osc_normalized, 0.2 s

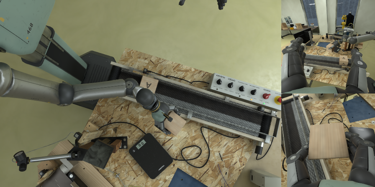R 691 -179 200, 69 -26 -68, -35 -94 0, 83, tips 0 -51 145, 23 49 147, 0 49 147, -23 50 147. L 630 277 489, 20 -98 -7, -97 -19 -13, 126, tips 0 76 145, 23 -74 147, 0 -74 147, -23 -74 147. Camera 545 -212 1149, -5 13 -99, 95 30 -1

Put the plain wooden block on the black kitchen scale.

[0.001, -0.266, -0.041, -0.011, -0.001, -0.230, -0.08, 0.000, 0.000, 0.000, 0.000, 0.000, 0.000, 0.000, 0.000, 0.000, 0.000, 0.000, 0.000, 0.000, 0.000, 0.000, 0.000, 0.000, 0.000, -1.00, 0.000, 0.000, 0.000, 0.000, 0.000, 0.000, 0.000, 0.000, 0.000, 0.000, 0.000, 0.000]
